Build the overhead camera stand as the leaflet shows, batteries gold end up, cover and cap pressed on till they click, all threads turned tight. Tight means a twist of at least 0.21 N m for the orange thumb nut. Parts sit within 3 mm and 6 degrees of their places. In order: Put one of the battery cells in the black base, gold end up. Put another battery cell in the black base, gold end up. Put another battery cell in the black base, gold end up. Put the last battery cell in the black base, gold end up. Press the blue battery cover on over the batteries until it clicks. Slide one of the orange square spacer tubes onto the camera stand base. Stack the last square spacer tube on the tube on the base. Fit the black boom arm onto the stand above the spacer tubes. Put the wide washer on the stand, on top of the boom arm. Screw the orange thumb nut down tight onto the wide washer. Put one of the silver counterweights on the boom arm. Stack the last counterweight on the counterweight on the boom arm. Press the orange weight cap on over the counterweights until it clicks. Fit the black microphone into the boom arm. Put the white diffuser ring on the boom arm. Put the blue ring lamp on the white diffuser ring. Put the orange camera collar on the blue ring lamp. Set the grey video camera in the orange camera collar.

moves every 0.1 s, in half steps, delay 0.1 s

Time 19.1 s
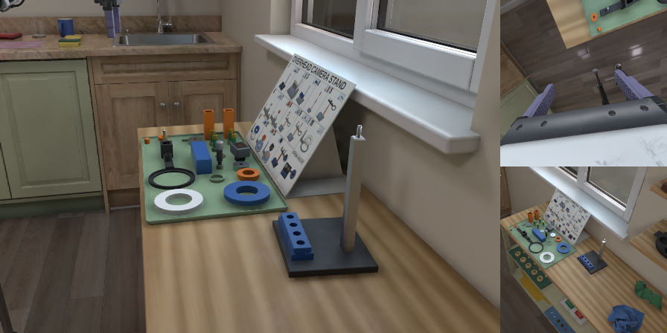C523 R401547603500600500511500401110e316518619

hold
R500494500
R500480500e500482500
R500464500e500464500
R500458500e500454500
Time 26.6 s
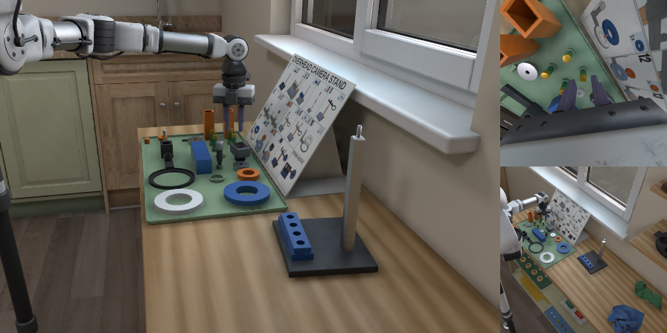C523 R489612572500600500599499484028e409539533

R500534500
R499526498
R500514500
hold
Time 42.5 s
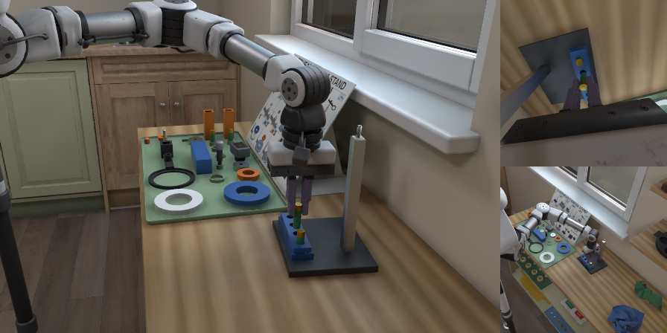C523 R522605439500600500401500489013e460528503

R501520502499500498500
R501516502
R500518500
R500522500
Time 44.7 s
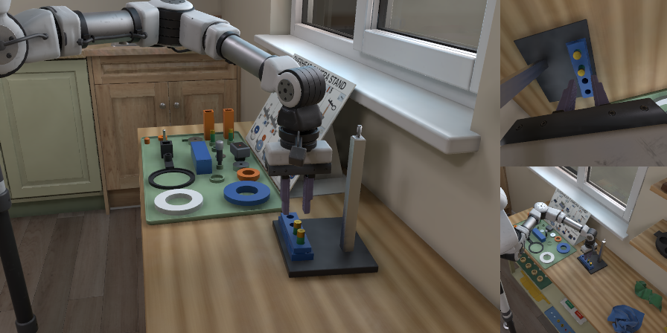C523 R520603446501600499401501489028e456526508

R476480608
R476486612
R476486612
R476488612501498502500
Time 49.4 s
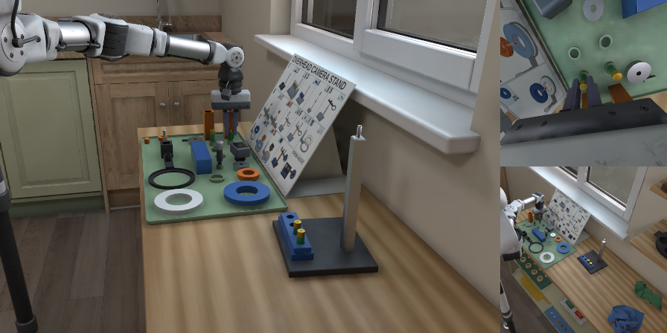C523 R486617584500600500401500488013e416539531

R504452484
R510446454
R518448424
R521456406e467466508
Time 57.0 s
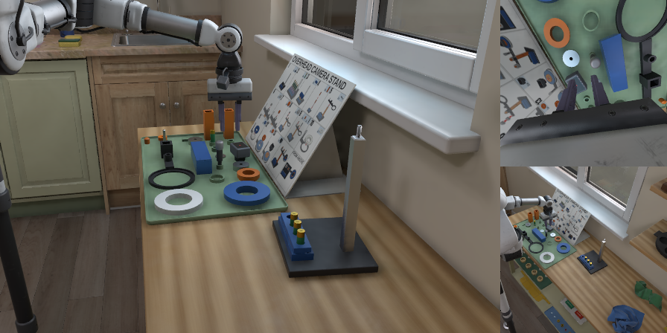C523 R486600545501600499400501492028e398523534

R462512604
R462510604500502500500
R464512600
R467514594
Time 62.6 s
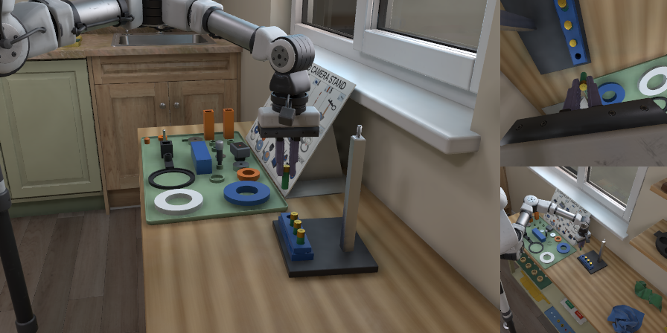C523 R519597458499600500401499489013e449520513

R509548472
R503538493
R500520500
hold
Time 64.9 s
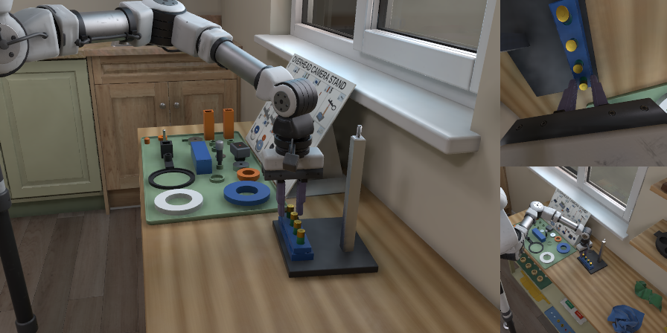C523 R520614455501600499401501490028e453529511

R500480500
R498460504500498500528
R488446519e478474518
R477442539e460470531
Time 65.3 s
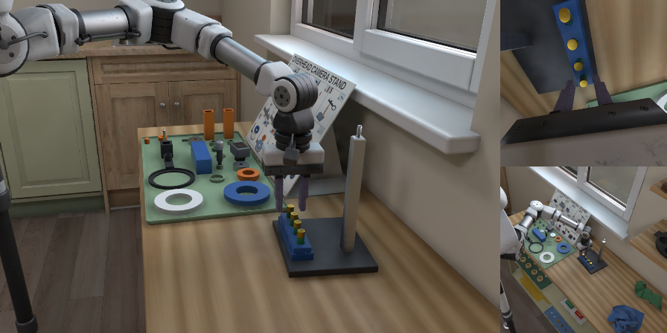C523 R520609456501600499401501489049e451525512

R461452567500498500500e439472546
R451466585
R443476597500496500500
R443478597
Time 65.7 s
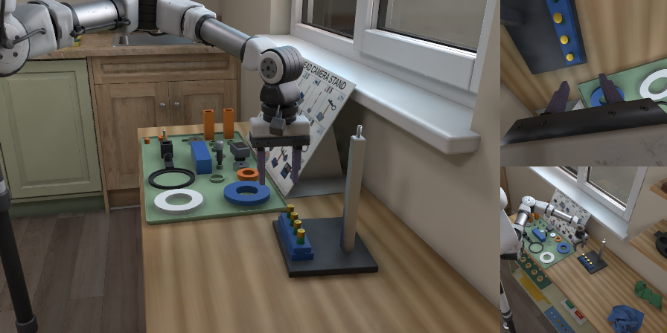C523 R513600467502600499401502488056e441521520

R443478597501496502500
R443482597
R444488598499496503500
R444492598
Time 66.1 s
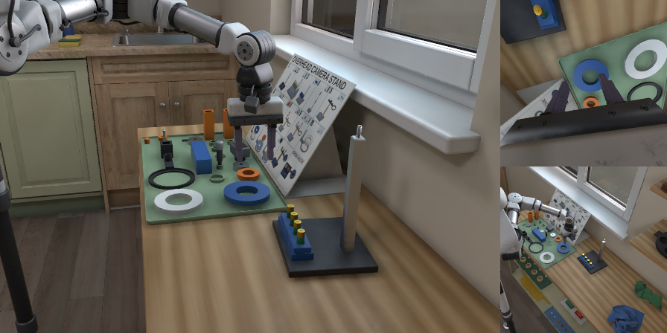C523 R500596489501600499401501486056e418516530

R445496600501496502500
R444500598e417502517
R444504598
R444508598500496500500
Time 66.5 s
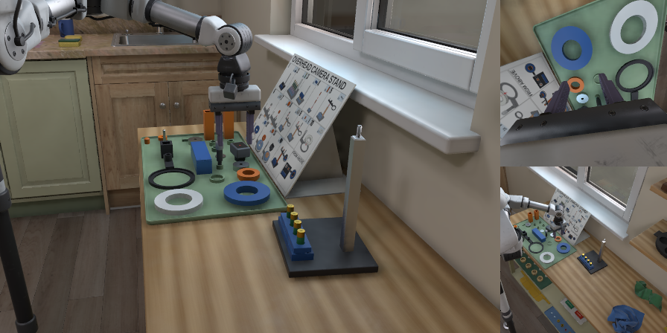C523 R489595509501600499401501484056e401516533

R445510600
R445514600501496502500
R445516600
R446518597501496502500
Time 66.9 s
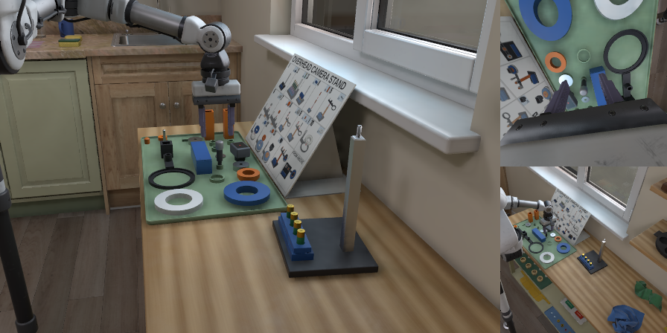C523 R477598529500600499402500481056e388517534

R451528590
R459542576
R475550548
R487548524
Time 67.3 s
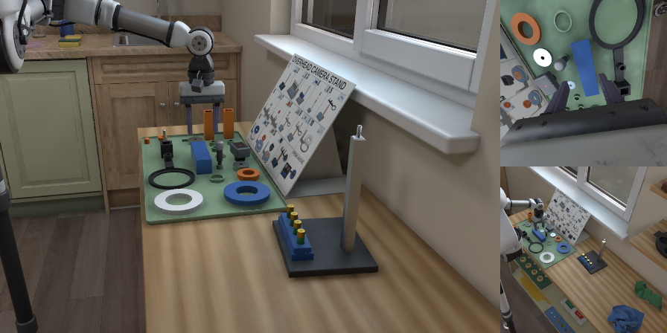C523 R468604546500600499402500480056e381521534

R496530505
R500512500
R502500499
R502498499500498500500
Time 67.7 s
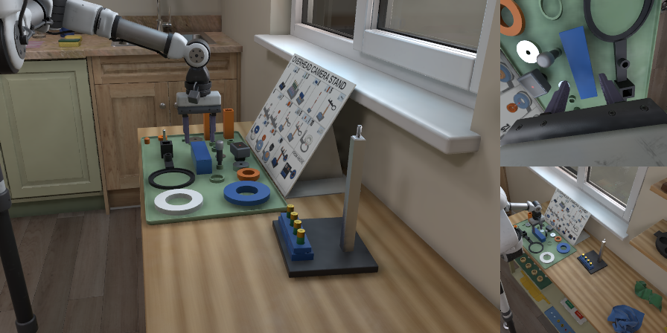C523 R467609548500600500402500480056e382523534

hold
R500500500
R498508501
R499520503
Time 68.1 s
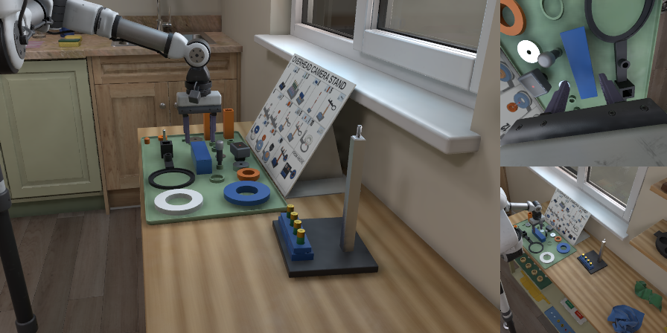C523 R467609548500600500402500479056e382523534

R499534503
R500544500
R500542500500498500500
R500532500
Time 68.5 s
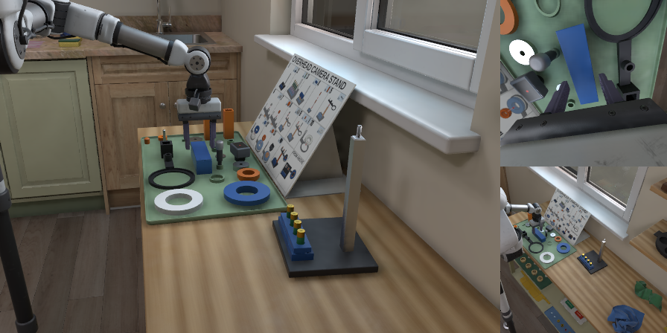C523 R467617548500600499402500479056e383528534

R498520501e498520501
R500510500e496514500
Re497504499
hold
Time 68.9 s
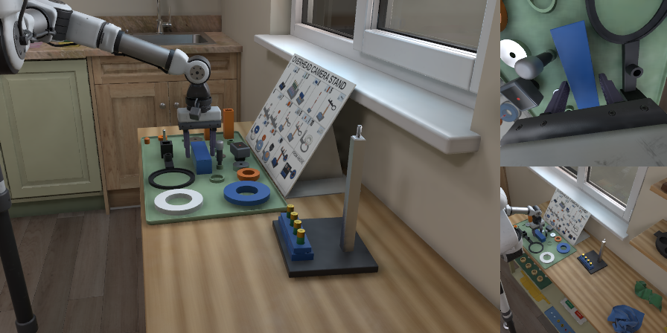C523 R467620548500600500402500478056e383530534

R499500498500500500460
R500502500500500500460
R500500500500500500460
R500500500
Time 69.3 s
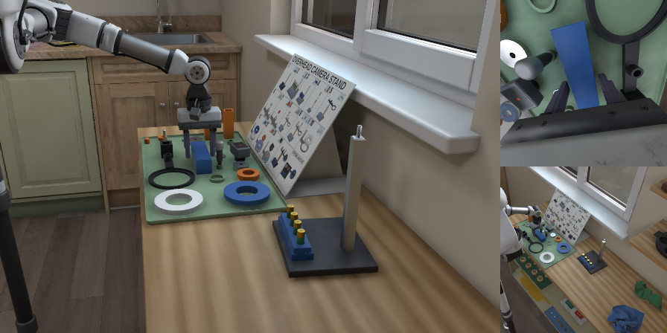C523 R467620548500600500402500478056e383530534

R500500500500500500460
R500500500500500500460
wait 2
R500490500
R500470500
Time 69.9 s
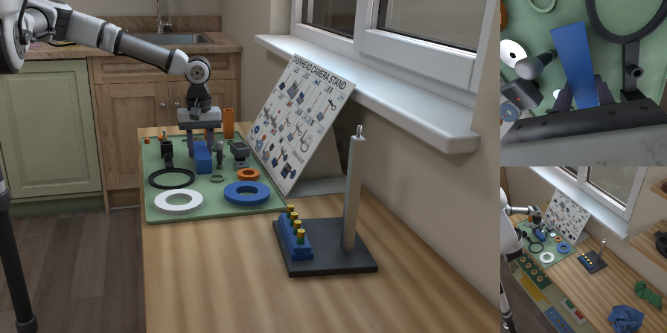C523 R467620548500600500402500478039e383530534

R501442497
R501416495
R507402480
R513398464500502500500
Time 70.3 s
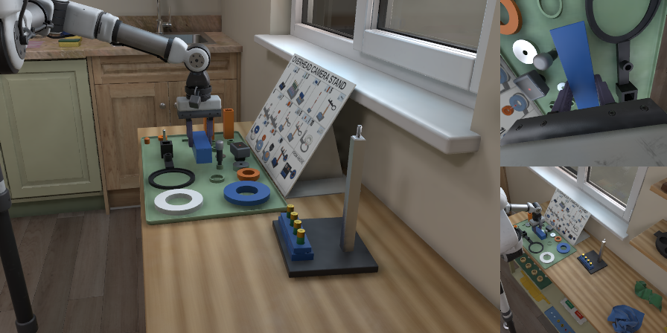C523 R467607547500600500402500478039e381521533

R522408443
R529422427500502500500
R532440413498502501500
R536456404498504501500
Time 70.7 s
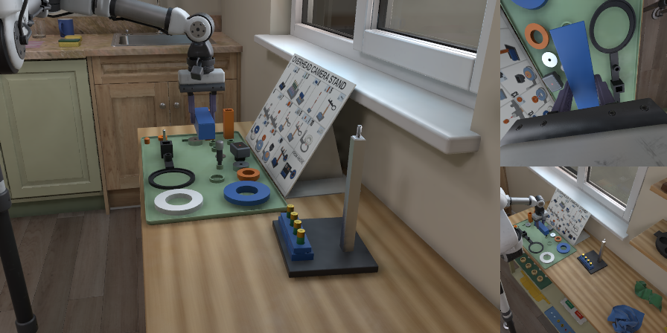C523 R471591537500600500402500479039e382513532

R537468399
R543476396500504500500e553488499
R545484396
R548490397497504499500
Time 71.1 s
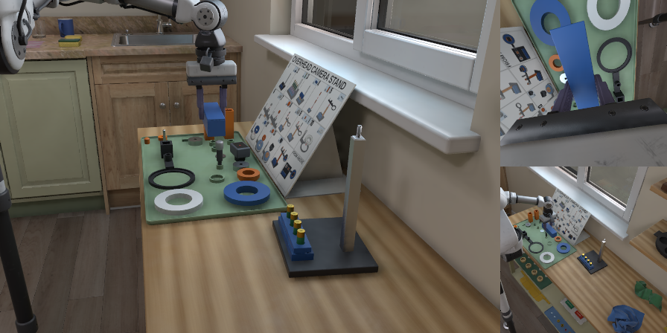C523 R480583514500600500402500482039e394508532

R552496399
R555502400498504501500
R556510402500504500500
R559514404
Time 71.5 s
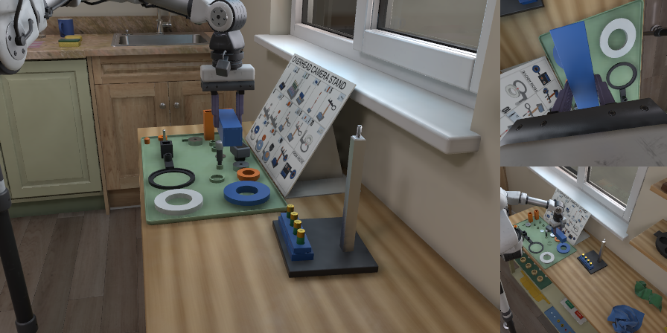C523 R489583497500600499401499484039e407507530

R560518406499502498500
R560520406500504500500
R560522406500504500500
R562520405
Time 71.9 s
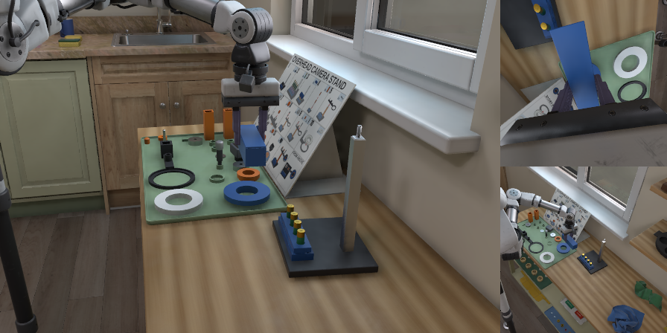C523 R503587475499600500401499486039e432509523

R560520406499502498500
R560520406499504498500
R557528412
R550540424500502500500
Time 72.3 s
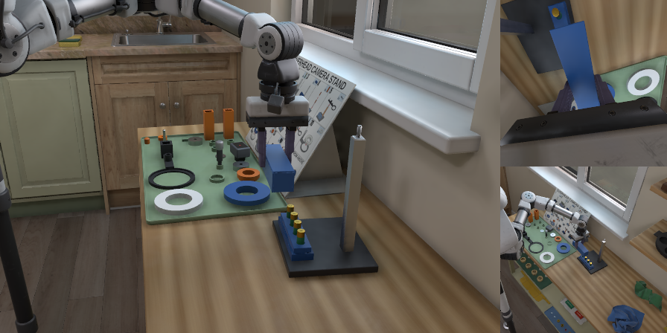C523 R514590458499600499401499488039e445512515

R535548446500502500500e549540461
R517550474
R504540495
R499520503
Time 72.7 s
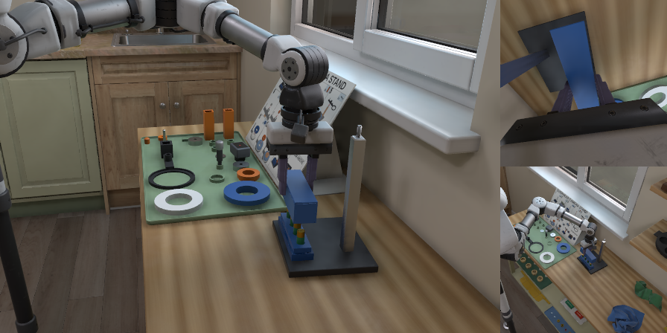C523 R521601447499600499401499489039e457520506

hold
hold
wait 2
R500514500
R499530498
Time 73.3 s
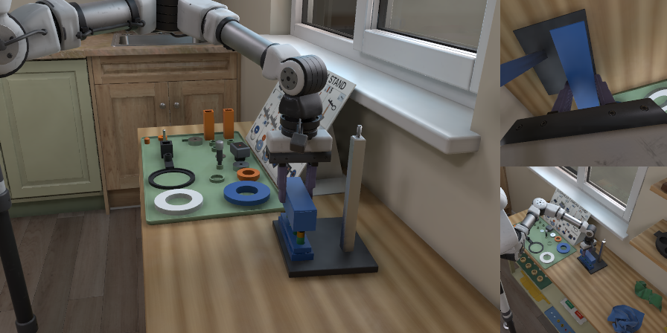C523 R521602447499600499401499489039e457521506

R499540498
R500536500502498499500
R498528501
R498520501
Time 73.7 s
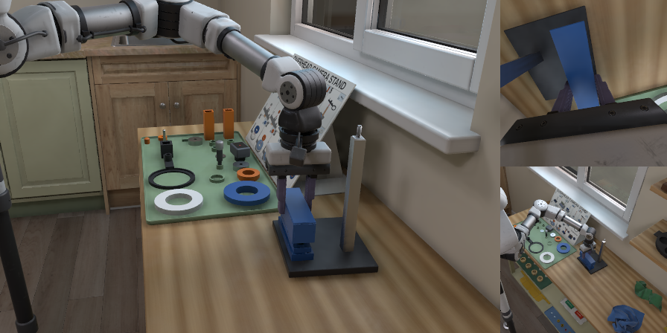C523 R521609447499600500401499489039e458524506

R500518500
R502516499
R499516498
R500516500
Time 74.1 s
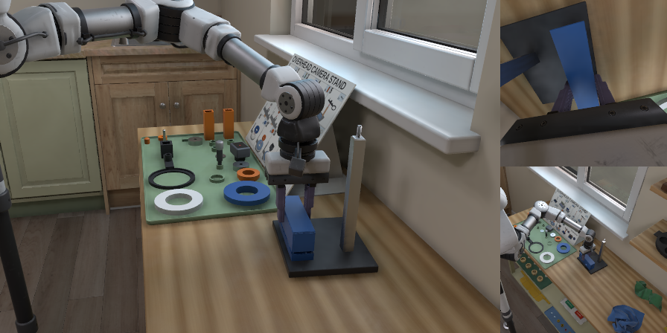C523 R521613447500600500401500488039e458526505

R498518501
R500524500500500500500
hold
hold
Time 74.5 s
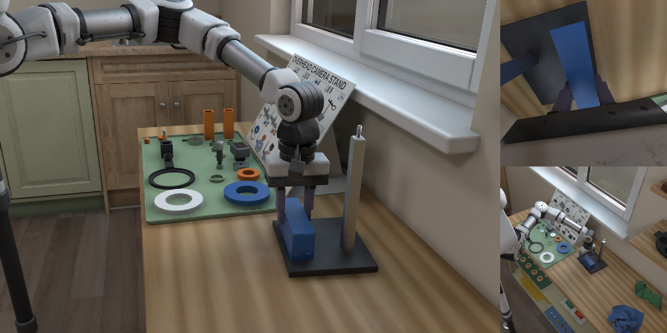C523 R521614447500600500401500488039e458526505

R500516500
R500508500
R500500500
R499494498
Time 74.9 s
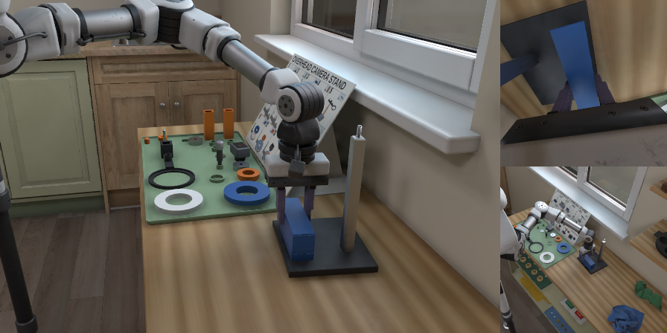C523 R521614447500600500401500488039e458526506

R499492498
hold
hold
R500492500500500500517
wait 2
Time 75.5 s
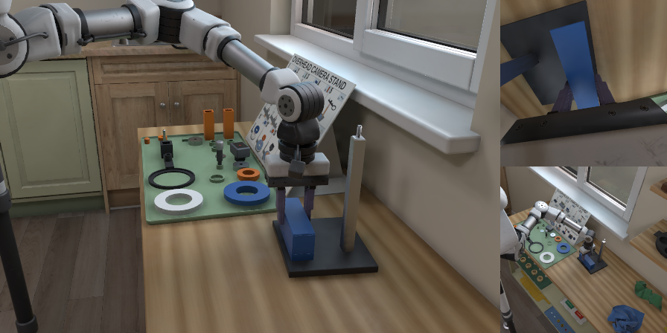C523 R521614447500600500401500488040e458526506

hold
hold
hold
R500490500
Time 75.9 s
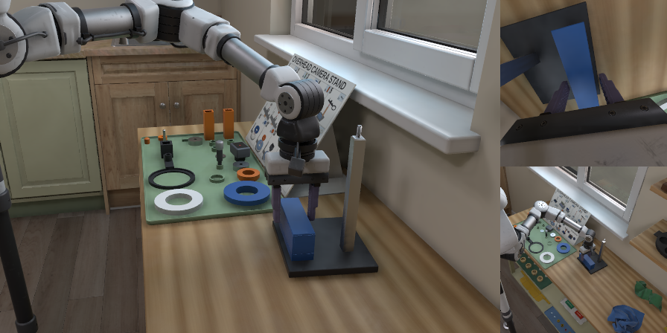C523 R521612447500600500401500488056e458525506

R500472500
R496452509500498500500
R492440526501492497500
R488442554500482493486
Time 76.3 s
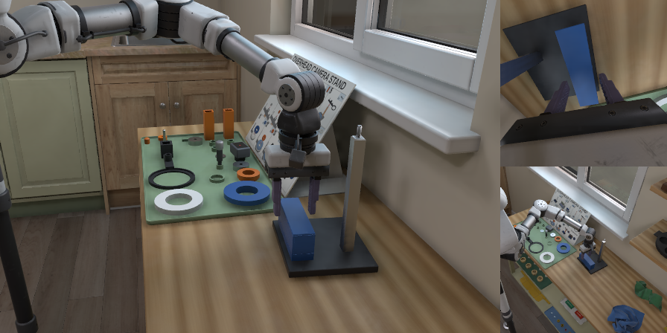C523 R521606448500600500401500487056e455520508

R482458583500474488500
R475472603501468486500
R475476610501466486500
R475476610500464484500
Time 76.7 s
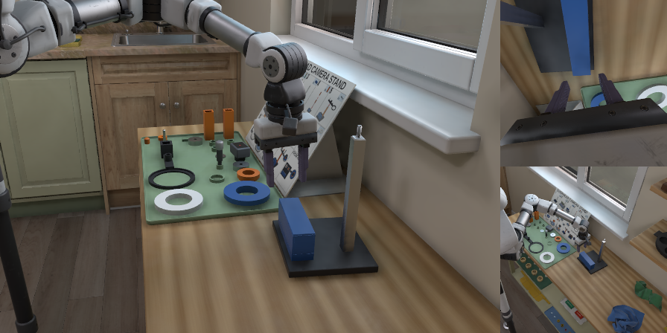C523 R517598465509600501405509469042e440514519

R475478610500464484500
R474482609498466485500
R477482609498466485500
R476484612497466483500
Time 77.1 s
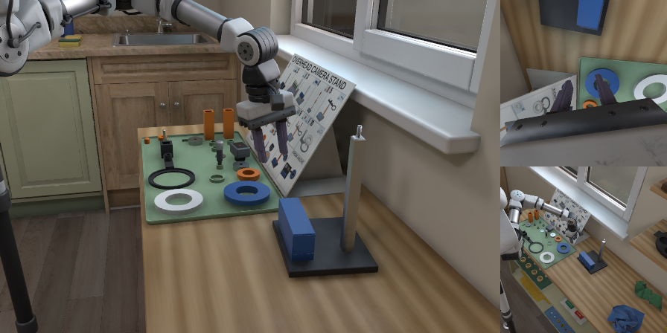C523 R511593487519598504417518447042e421510527

R475486610494466482500
R475490610494466482500
R476492612493466484500
R476494612493466484500
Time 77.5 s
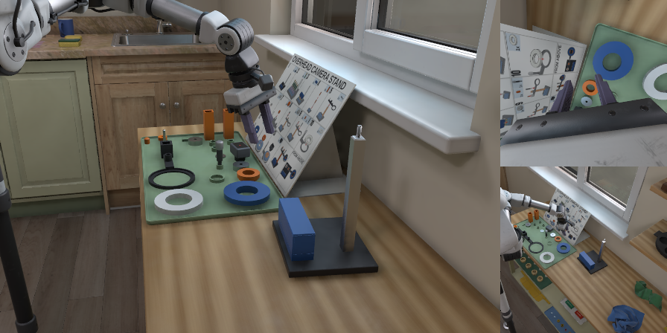C523 R506591510530595506435525428042e403511532

R476494612491466482500
R476496612491468482500
R476500612490468480500
R476504612489468481500
